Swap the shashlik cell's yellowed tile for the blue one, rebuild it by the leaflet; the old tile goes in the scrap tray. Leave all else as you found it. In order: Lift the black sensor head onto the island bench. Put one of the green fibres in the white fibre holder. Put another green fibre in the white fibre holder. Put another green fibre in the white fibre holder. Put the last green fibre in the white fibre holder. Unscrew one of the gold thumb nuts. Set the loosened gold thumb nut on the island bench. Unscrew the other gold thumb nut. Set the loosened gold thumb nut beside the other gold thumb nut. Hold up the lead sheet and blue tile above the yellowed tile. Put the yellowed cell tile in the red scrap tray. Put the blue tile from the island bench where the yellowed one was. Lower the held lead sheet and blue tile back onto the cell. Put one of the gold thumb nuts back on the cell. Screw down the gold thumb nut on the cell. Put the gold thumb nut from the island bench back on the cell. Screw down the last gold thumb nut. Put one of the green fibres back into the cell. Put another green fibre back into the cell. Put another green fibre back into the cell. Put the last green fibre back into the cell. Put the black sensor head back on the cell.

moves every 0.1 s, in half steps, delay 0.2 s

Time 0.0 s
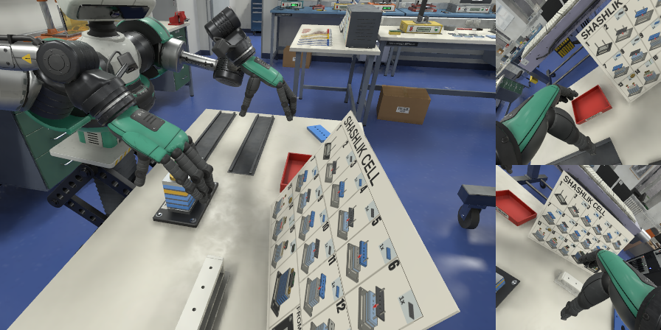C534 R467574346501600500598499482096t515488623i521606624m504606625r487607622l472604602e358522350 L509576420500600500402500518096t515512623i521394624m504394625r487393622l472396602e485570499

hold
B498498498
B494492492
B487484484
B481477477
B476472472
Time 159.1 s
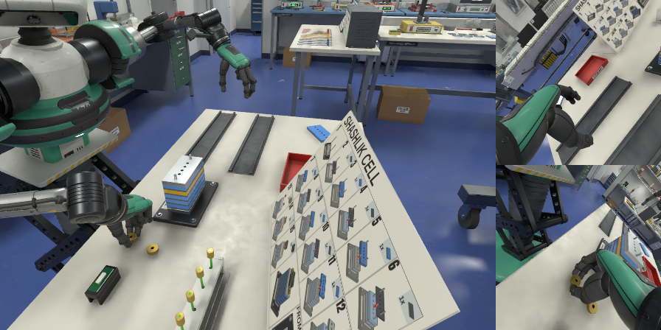C534 R434623363500600500507500600017t515531624i524564625m506563625r490543556l478542551e360558311 L489582477500600500417500556077t515499624i524407626m506407625r490460566l479461560e416546557

Rt500506498i500497499m500496498
Rt500502500i500499500m500499500
Rt500499500i500501500m500501500
Rt500499500i500502500m500502500
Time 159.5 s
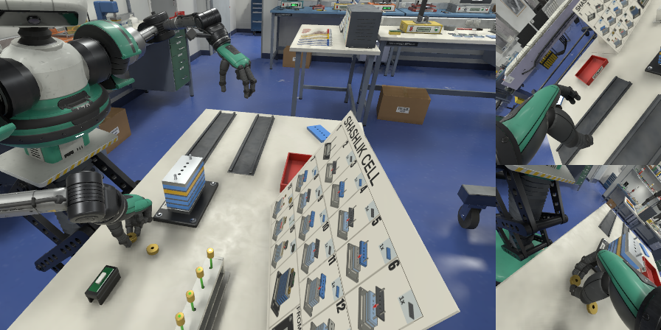C534 R434623363501600500507500600017t515531624i524564625m506563625r490543556l478542551e360558311 L489582477500600500417500556077t515499624i524407626m506407625r490460566l479461560e416546557

Rt500498500i500502500m500502500
Rt500498500i500503500m500503500
Rt500494500i500506500m500506500r500499501l500499501
Rt500489500i500511500m500511500r500499502
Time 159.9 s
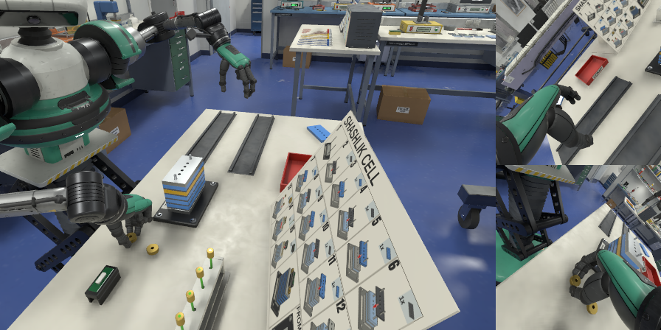C534 R434623363501600500507500600022t515529625i524566625m506565626r490543556l478542551e360558311 L489582477500600500417500556077t515499624i524407626m506407625r490460566l479461560e416546557

Rt500485500i500515500m500515500r500498506l501498505
Rt500483500i500517500m500517500r500499504l501499504
Rt500482500i500518500m500517500r500497504
Ri500511500r500499505l501499503
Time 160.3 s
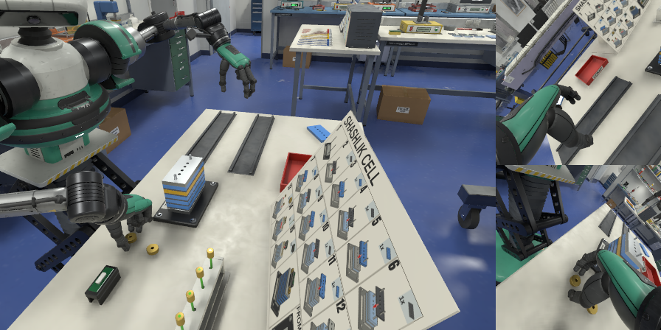C534 R434623363501600500507500600048t515516625i524580625m506579626r490541560l478540554e360558311 L489582477500600500417500556077t515499624i524407626m506407625r490460566l479461560e416546557

Ri500504500
Rl500499503
R500496500
R500476500r500500501
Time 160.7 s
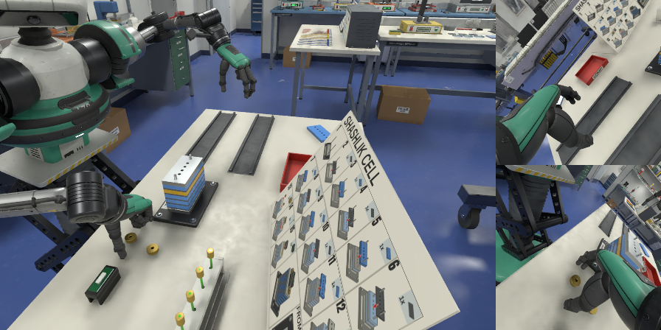C534 R434623363501600500507500600076t514501625i524593625m506592626r490540565l479539558e360558311 L489582477500600500417500556077t515499624i524407626m506407625r490460566l479461560e416546557

R501454502500502500500l500501501
R506436506500512500500
R509432511500524500500
R512440516500532500500
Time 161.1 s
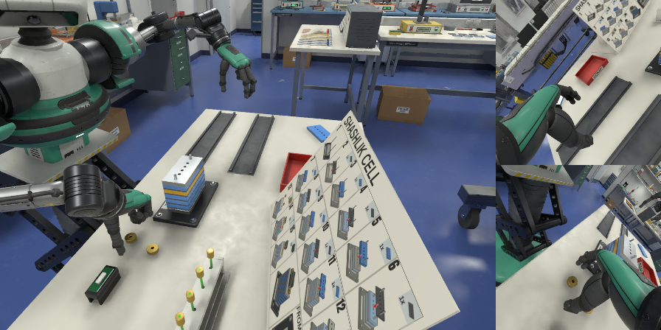C534 R435616364501600500508500600077t514500625i524593625m506593626r490540566l478539559e358557311 L489582477500600500417500556077t515499624i524407626m506407625r490460566l479461560e416546557

R513456518500536500500
R514466519500538500500
R516468518500540500500
R516466518500540500500
